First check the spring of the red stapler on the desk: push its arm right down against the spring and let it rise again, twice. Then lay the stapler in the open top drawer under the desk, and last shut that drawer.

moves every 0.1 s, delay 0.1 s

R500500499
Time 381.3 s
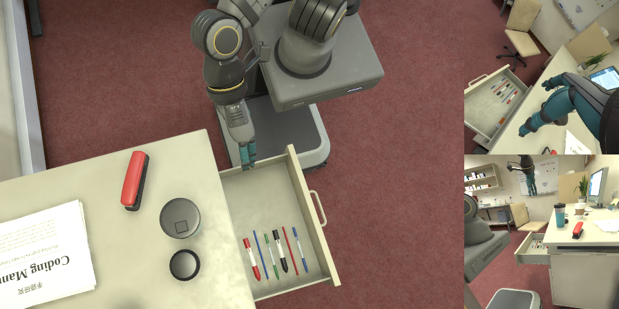C574 R505660302500600500526500403081t513490603i518589604m503590605e549598382

R493501498500502500500t500505501i500495501m500495500
R483504497500506500500
R469507495500511500500i500495501m500495500
R455511494500516500500t500506500i500495500m500495500
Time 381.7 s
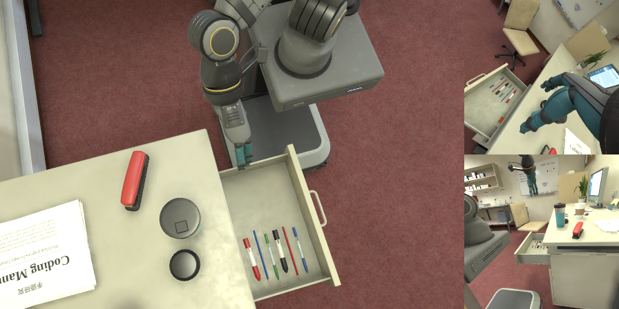C574 R502660302500600500523500403078t513494604i518584605m503585605e548598381

R446512492500519500500i500495500m500495500
R441514492500520500500t500505500i500496500m500495500
R439515491500521501500t500505500i500496500m500495500
R439517490500521501500t500506500i500496500m500495500
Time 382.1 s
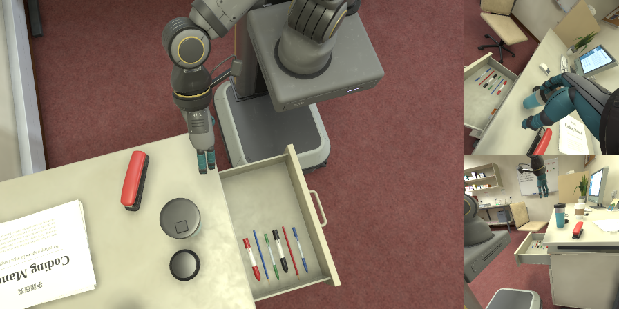C574 R486664300501600500504500400066t513500604i518579606m503579605e543598374

R440519487500522501500t500506500i500496500m500495500
R441521486500522501500t500505500i500496500m500495500
R445523483500521501500t500505500i500496500m500495500
R448525482500520501500t500505500i500496500m500495500
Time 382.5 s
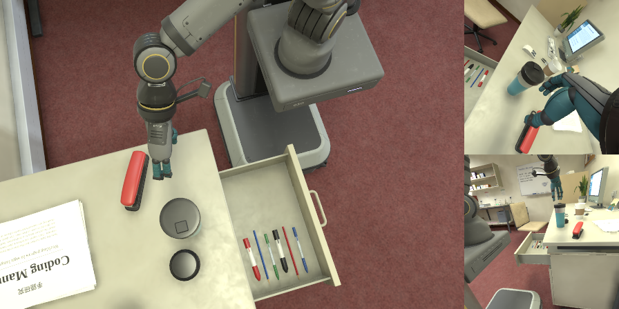C574 R467670297500600500481500402054t513506604i518573606m504573605e534600363

R451527480500519501500t500505500i500496500m500495500
R454529478500519501500t500504500i500496500m500495500
R456530477499518501500t500504500i500495500m500495500
R459531475499518501500t500504500i500495500m500495500
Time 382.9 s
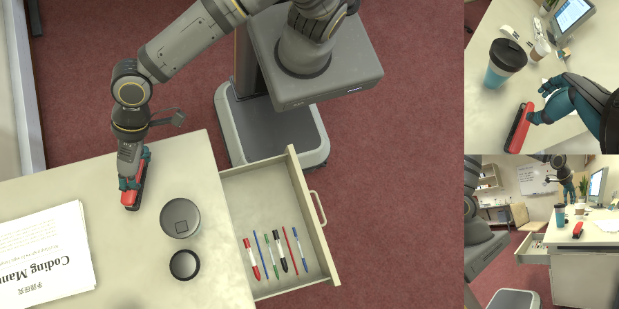C574 R452678291500600501461501408043t513512604i518568606m504567605e525606353

R463529477499516501500t500504500i500495500m500495500
R470526479500513501500t500504500i500494500m500495500
R479518485500509501500t500504500i500495500m500495500
R488510491t500504500i500494500m500495500
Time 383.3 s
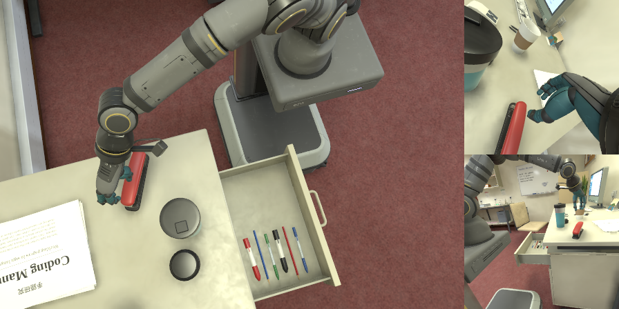C574 R440687284500600501446501416032t513516604i518562606m504561605e518614344

R495504495t500504500i500494500m500495500
R499501498499501500500t500504500i500494500m500495500
Rt500504500i500494500m500495500
Rt500504500i500494500m500495500
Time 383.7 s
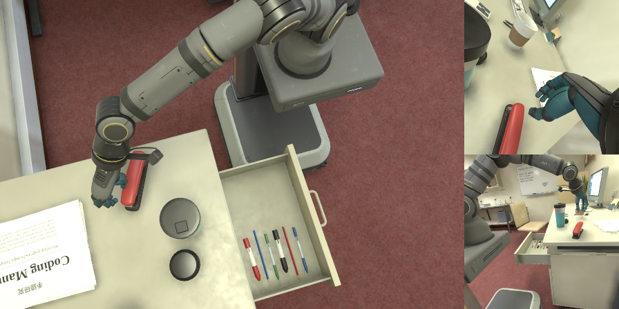C574 R438689283500600500444500417021t513521604i518555606m504555605e516617341

Rt500504500i500494500m500495500
Rt500504500i500494500m500495500
Rt500505500i500494500m500495500
Rt500505500i500493500m500495500
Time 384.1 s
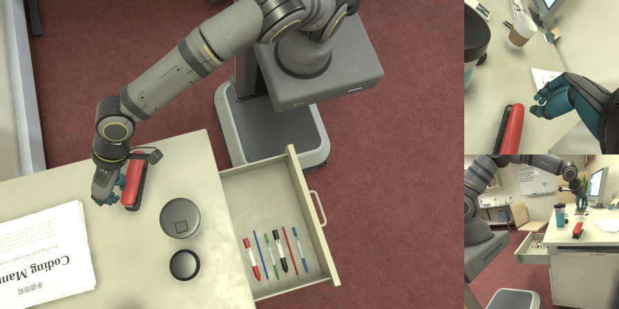C574 R438689283500600500444500417012t513525605i518548606m504549605e516617341

Rt500505500m500495500
Rt500505500m500495500
R500504500t500505500
R500513501t500505500
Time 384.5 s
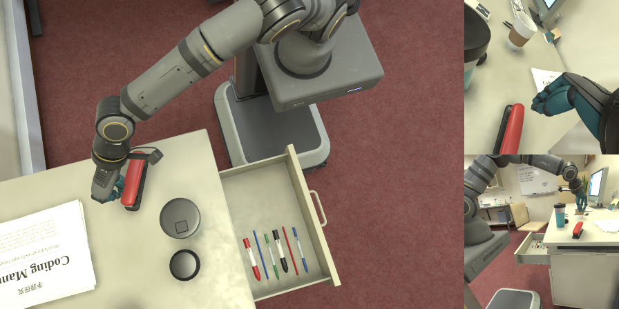C574 R438689283500600500444500417000t513531605i517541605m504543606e516617341

R501524502t500505499
R501535502t500506498i500498499m500499499
R502540502t500504498
R501537502t500504498m500499499
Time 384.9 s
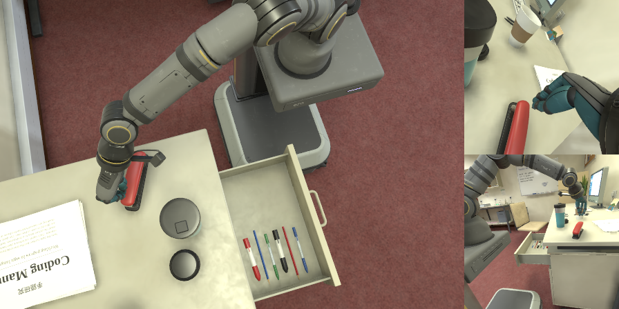C574 R438695283500600500444500417000t513533605i518541605m504541605e514618341

R501531501
R500525501t501505499
R501522500
R501520500
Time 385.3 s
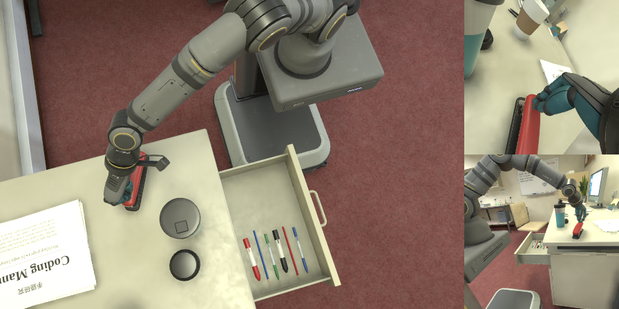C574 R439705284500600500444500417000t512533604i518540605m504541605e511621341

R500517500
R500513500i500499500
Rt501513494i499493496m500496498
Rt503526486i498483491m501491495
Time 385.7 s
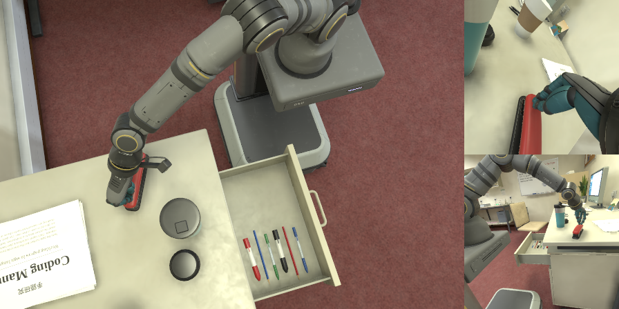C574 R439709283499600499444499417000t512534604i518541605m504541605e509622340

Rt505534477i497477485m501488493
Rt506531479
hold
R501504502t506527481i497480487
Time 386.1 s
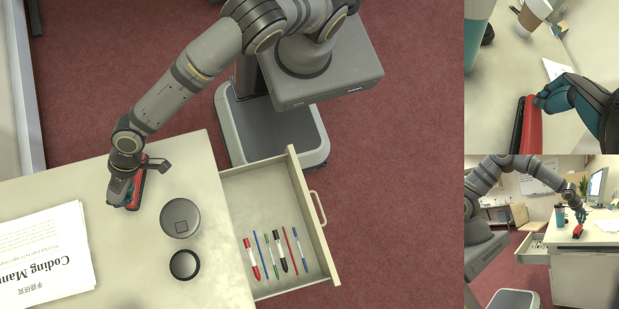C574 R438709283499600499444499417000t512541601i518538603m504538602e509623340

R501496502
R501487502t506528481i497479487
R501478501m501491495
R501476500
Rt505526482i498481488m501492495
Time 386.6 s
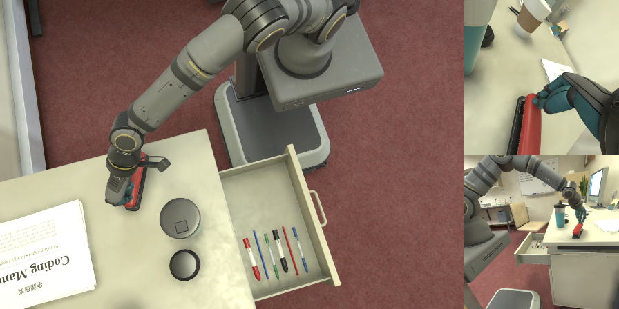C574 R439707284500600500444500417000t512541601i518537604m504538603e510622341

R500493499t504520488i499486492m501494497
R500503500t502513493i500491496m500497499
R500511500t501505496i501496498m500499500
R500516500t501497499i504501500m500501501
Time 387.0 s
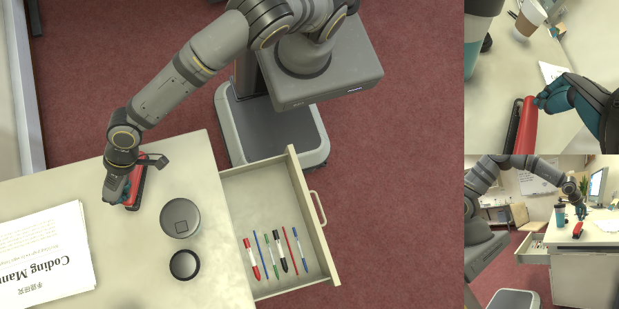C574 R439703283500600500444500417000t511541601i517538604m502538603e512620341

R500518500t501495500i505504502m500502502
R501519500
R501517500i501502501
Rm500502501
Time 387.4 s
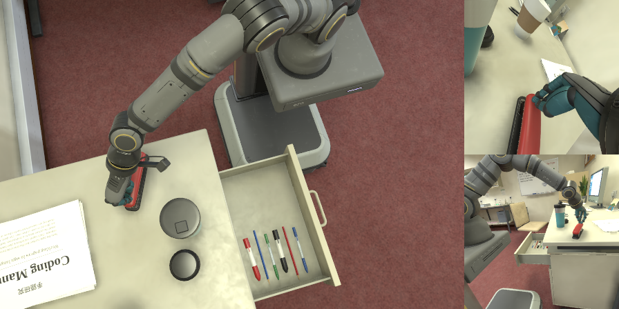C574 R438708284500600500444500417000t512538600i520542606m502539604e510622341

Rt498498500
hold
hold
R501498501i500499500
R501489501t498498501
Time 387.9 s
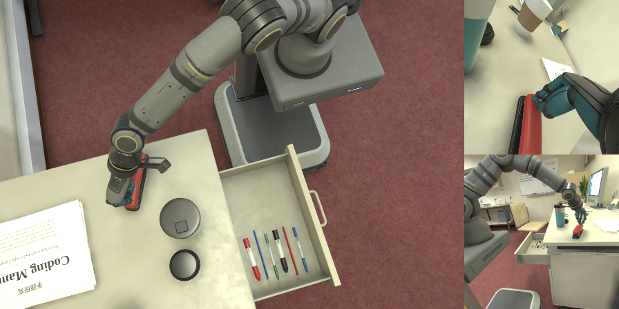C574 R438709283499600499444499417000t512537600i521542606m503539603e509623341

R501480501500502499500i499499500
R501474501500504499500
R501478503498509499500t498491502i501505502m499509503
R501484506497515499500t498478502i502519503m499523503
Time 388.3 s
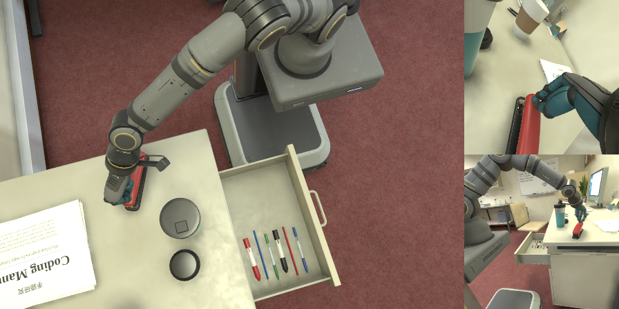C574 R438705284500600500442500418000t511536601i520541605m503540605e511621341

R501490509496519498500t499471502i501530502m499526501
R501495510495522498500t501477501i499526500m501524499
R501497510495524498500i499518498
R501498510495524498500i498511498
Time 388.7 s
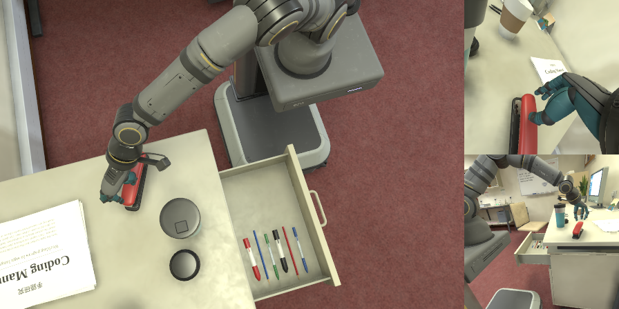C574 R439701286501600496429498430043t510510604i521564609m502567607e515617341

R501498510495524498500t501499500m501502499
R501498511495524497500i498501498
R502499511495525497500
R502499511494525497500t501500501
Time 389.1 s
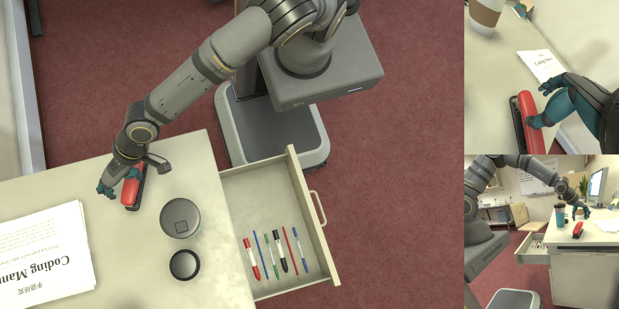C574 R439700289502599489413496450056t511505603i519574607m503573605e520616339

R502499511495525498500t501501501
R501498510495524498500
R501498510495524498500
R501498510495524498500
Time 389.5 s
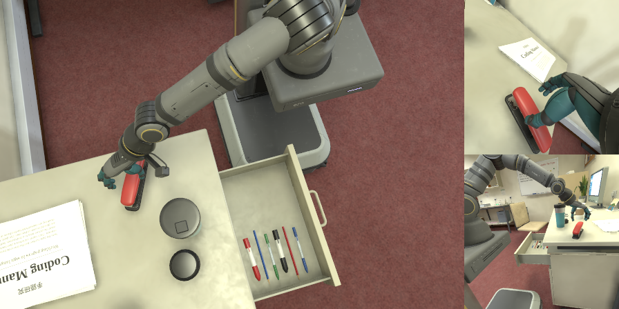C574 R440700292501598483403497476054t512506604i518573606m503573605e527616335

R501498510495524498500
R501498509495522499500
R501498508496518499500
R501498506497514499500
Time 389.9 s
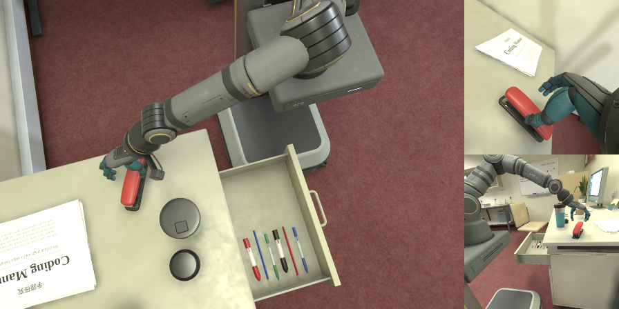C574 R440699295499597478400499498054t512507604i518573606m503573605e534619329

hold
hold
R500500500500502500500
hold
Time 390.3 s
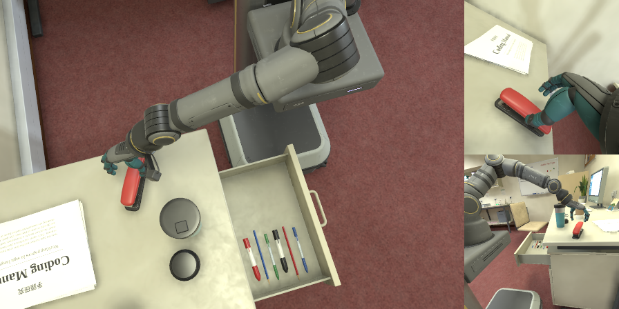C574 R440699297497597475401500513054t512507604i518573606m503573605e537621326

hold
hold
R501508500
R501517500
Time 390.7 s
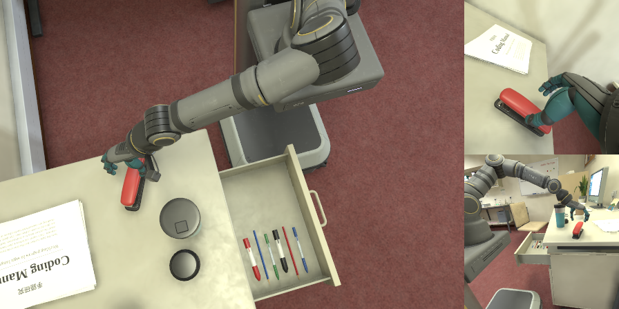C574 R440699297496597475401500514054t512507604i518573606m503573605e537622326

R501526501
R500530501
R500531501
R500528500
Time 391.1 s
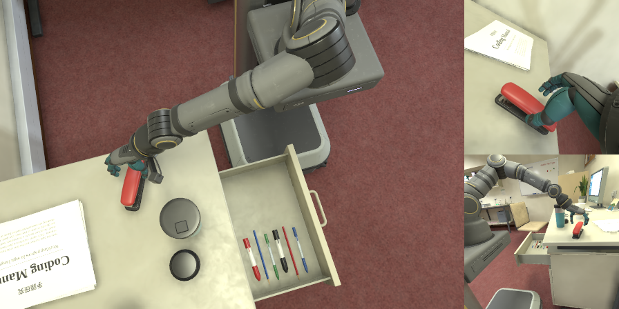C574 R440704297496597475401500514054t512507604i518573606m503573605e535623325

R500519500
hold
hold
Rt501503500i500498500m500497500
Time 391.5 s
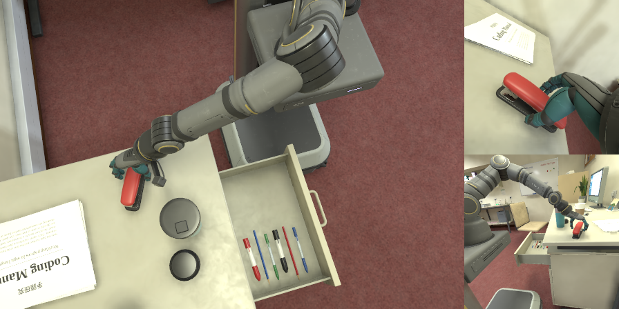C574 R440712297496597475401500514054t512507604i518573606m503573605e532625324

Rt501505500i500496500m500495500
Ri500496500m500495500
Rt500505500i500496500m500495500
Rt500504500i500496500m500495500
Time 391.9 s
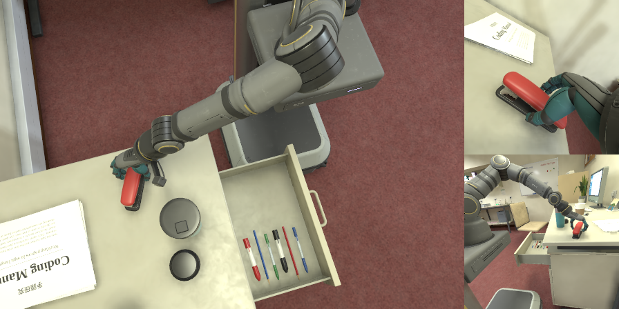C574 R440713297496597475401500514046t513510604i518569606m503569605e532625324

Rt500504500i500495500m500495500
Rt500504500i500495500m500495500
Rt500504500i500494500m500495500
Rt500504500i500494500m500495500
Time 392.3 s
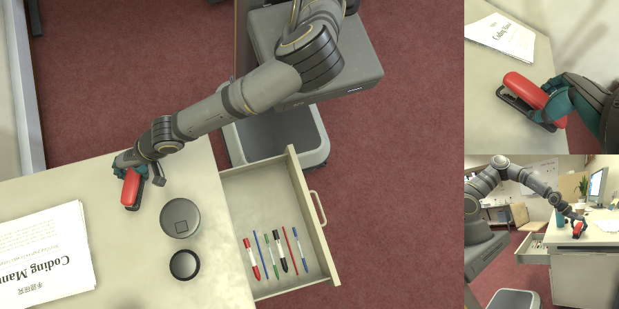C574 R440713297496597475401500514036t513515604i518564606m503563605e532625324

Rt500504500i500494500m500495500
Rt500504500i500494500m500495500
Rt500504500m500495500
Rt500499500i500499500m500495500
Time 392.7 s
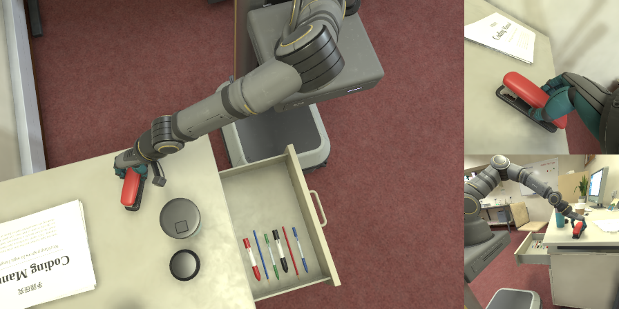C574 R440713297496597475401500514026t513519605i518558606m503557605e532625324

Rm500495500
Rt500503499i500495499m500499499
Rt500510498i500492498m500499499
Rt501515497i499490497m500498498
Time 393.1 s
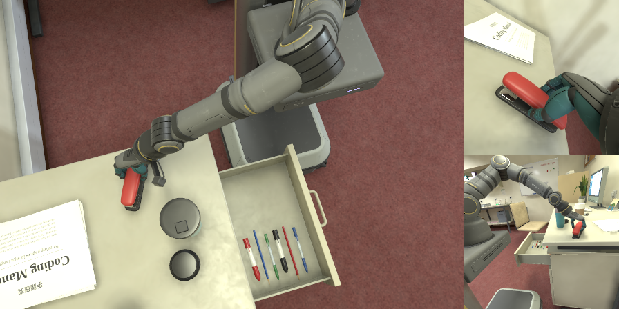C574 R440713297496597475401500514024t513518605i518557606m503553606e531625324

Rt501516496i499490497m500496498
R500498500
R500493500
R500486500t502513497
